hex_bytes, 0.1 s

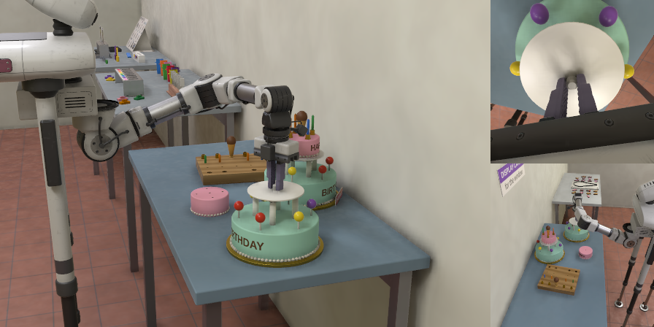R 79 537 1500, 0 100 0, 76 0 -65, 15. Base. Camera 709, 0 30 95, 100 0 0

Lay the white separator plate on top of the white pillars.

801800818800800800EC6800800800
